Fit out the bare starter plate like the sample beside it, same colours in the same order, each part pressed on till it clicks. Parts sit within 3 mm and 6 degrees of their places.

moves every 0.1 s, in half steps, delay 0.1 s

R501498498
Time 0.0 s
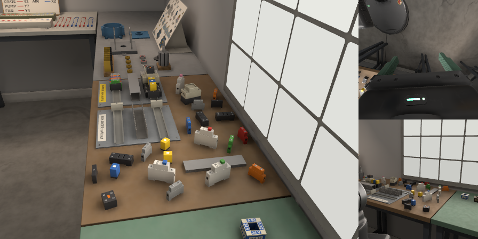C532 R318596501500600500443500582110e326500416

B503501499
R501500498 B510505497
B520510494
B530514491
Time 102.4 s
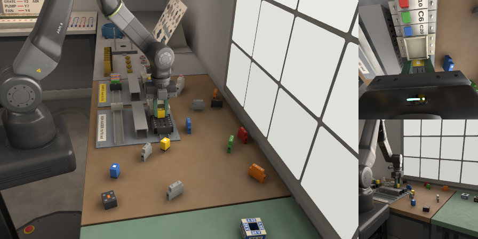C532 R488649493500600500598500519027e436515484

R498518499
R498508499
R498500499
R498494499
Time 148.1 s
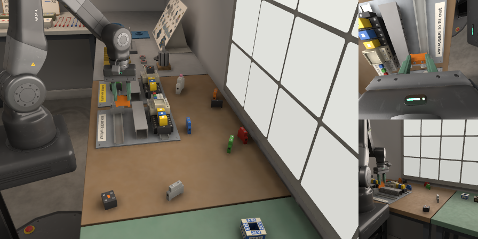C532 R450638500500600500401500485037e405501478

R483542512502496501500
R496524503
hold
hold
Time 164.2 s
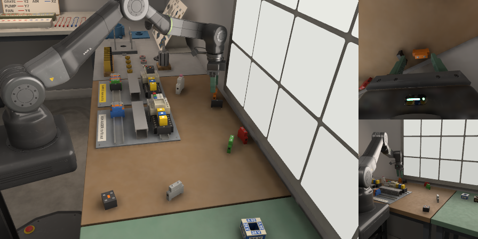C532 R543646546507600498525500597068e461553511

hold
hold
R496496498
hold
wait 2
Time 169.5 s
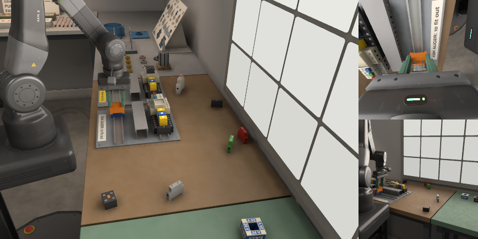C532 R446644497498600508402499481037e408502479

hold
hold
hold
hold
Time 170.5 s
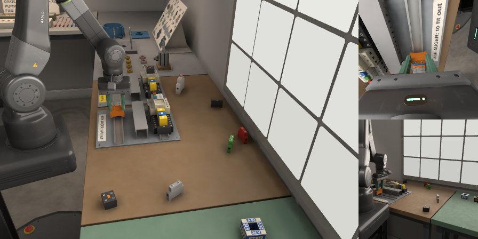C532 R446646498498599510402500480037e411503481

R498510499
R498512499
R500514500
R500516500
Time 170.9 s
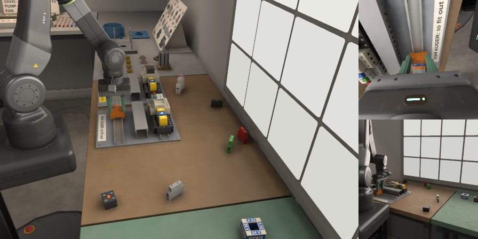C532 R446649498498599511402500480037e413504482

R498520499
R499524497
R499526497
R499524497
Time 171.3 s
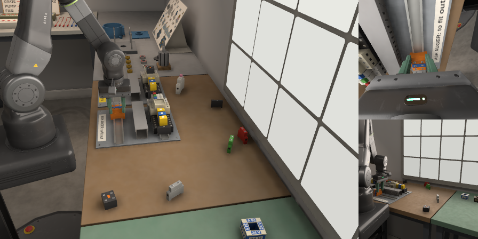C532 R446650498498599512402501480037e415505483

R499514497
R499502497
R499496497
R499490497
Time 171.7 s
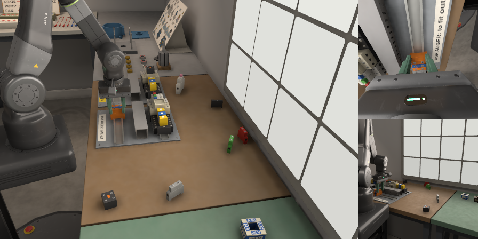C532 R446650498498599512402500480037e414505483

hold
hold
R499490497500500500510
R499490497500500500508
hold
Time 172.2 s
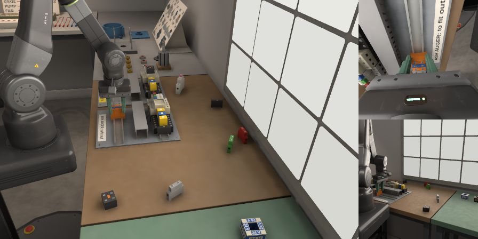C532 R446650498498599511402500480037e414505483

hold
hold
hold
R498498499
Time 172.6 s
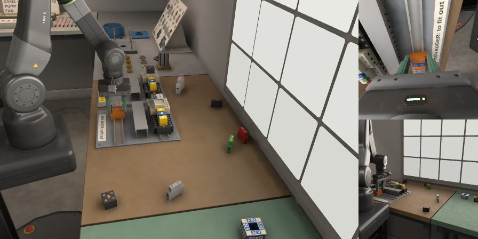C532 R446648498498599511402501480045e413504482

R498480499
R501462494500504500500
R518462469498524499500
R537472440497548501500
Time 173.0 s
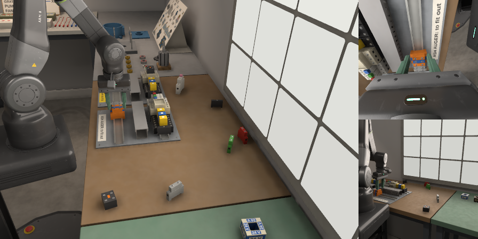C532 R447643496499599511401500484045e409502478

R547484423497560501500
R551494416497566501505
R549500415497568501500
R549502415496566500500
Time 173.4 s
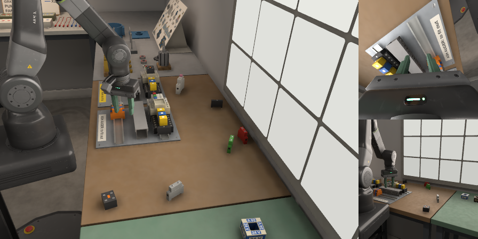C532 R457640479502600510405499531045e409501470

R550504413496566500500
R550504413496568503500
R549504415496568503500
R549506415496568503500
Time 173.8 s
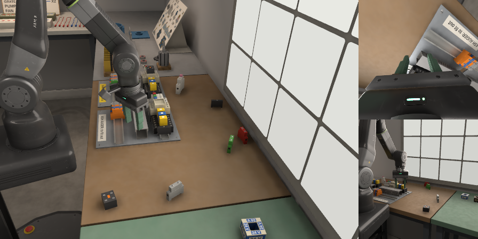C532 R468641461505600506432499574050e417502464

R549508415497568501500
R549506415497566501500
R549506415496566503500
R549508415498568504500
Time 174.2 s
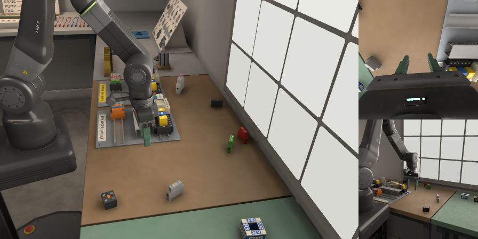C532 R479642442505600502477499597050e427506457

R548508417499566502500
R548506417499566502500
R545506418499566502500
R545508418499566502500
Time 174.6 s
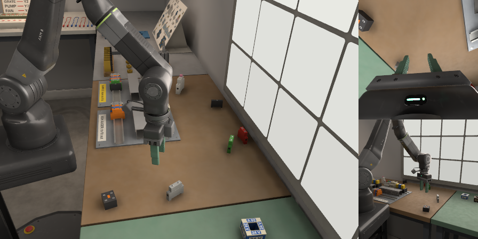C532 R491644423502600500529500596050e437511449

R546508420501566503500
R544506426501562503500
R533504443500548500500
R520502463500532500500
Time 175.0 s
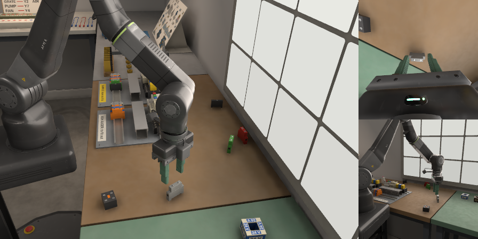C532 R501646405500600500570500571050e446518439

R509500482500516500500
hold
hold
hold
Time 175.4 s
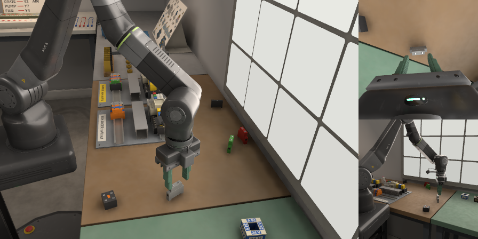C532 R503646402500600500577500563050e448521436

hold
hold
R498498504
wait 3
R497516501
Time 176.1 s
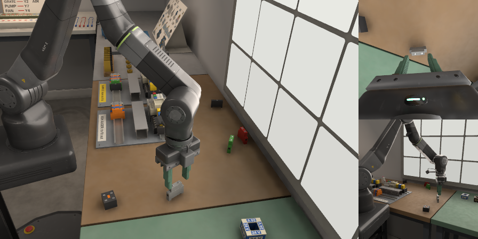C532 R503646402500600500577500564050e448520436

R497534501
R497532501
R497520501
R496508503
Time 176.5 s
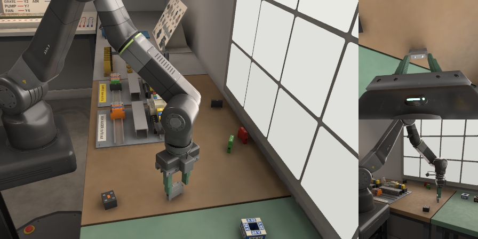C532 R503651402500600500577500564050e451523435

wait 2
R497498501500500500460
R497498501500500500460
R497498501500500500460
hold
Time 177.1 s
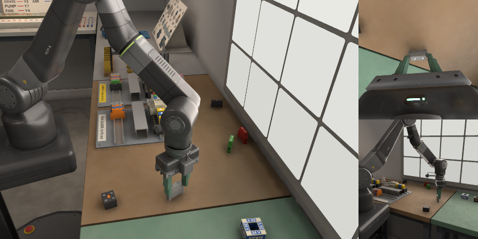C532 R503653402500600500577500564050e452524435

R500498500500500500460
R500498500500500500490
R497500501498500499490
R497498501498500499490
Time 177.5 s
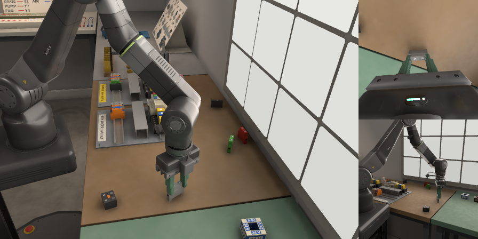C532 R503653402499600500577500564037e452524435

hold
hold
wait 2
R497482501
R495464506
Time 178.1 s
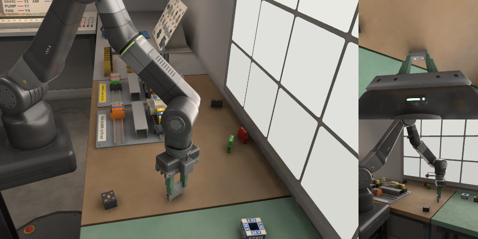C532 R503653402500600499577501564037e452524435

R481452529500504500500
R464448554500508500500
R453454573500510500500
R448466582502512501500
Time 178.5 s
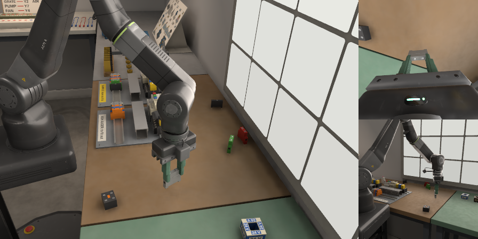C532 R499643408500600499579501561037e444517440

R447474583502514501500
R447478585500514500500
R446480587500512500500
R446482587503512499500
